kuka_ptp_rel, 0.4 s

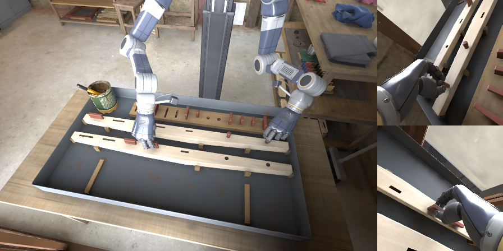R joints 36 46 -68 76 26 -65 32, 602 -181 97, -4 1 -100, 100 0 -4, 6, tips 15 35 124, 24 57 125, 6 57 125, -11 43 56, -22 42 51. L joints 37 18 -14 91 37 -83 -54, 493 279 98, 5 -2 -100, -82 57 -5, 10, tips 15 -34 124, 24 -58 125, 6 -60 125, -10 -43 56, -22 -42 51. Torso joints 579. Base. Camera 966 37 744, -58 -11 -80, -18 98 -1

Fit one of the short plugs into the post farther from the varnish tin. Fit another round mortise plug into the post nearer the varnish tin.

R: PTP_REL {A1 -0.03, A2 -1.60, A3 -0.43, A4 -2.00, A5 -1.13, A6 2.67, A7 -0.37}
R: GRIP(0.0)
R: SET_thumb({thumb_x 0.4, thumb_y 4.2, thumb_z -3.1})
R: SET_index({index_x -0.4, index_y -3.1, index_z -1.6})
R: SET_middle({middle_x 0.0, middle_y -3.2, middle_z -1.8})
R: SET_little({little_x -0.5, little_y 1.1, little_z -1.1})
L: PTP_REL {A1 -1.01, A2 2.24, A3 -0.13, A4 1.12, A5 -0.09, A6 -2.06, A7 2.91}
L: GRIP(19.9)
L: SET_thumb({thumb_x -0.1, thumb_y 6.8, thumb_z 0.4})
L: SET_index({index_x 0.2, index_y -5.1, index_z 0.3})
L: SET_middle({middle_x 0.0, middle_y -5.3, middle_z 0.4})
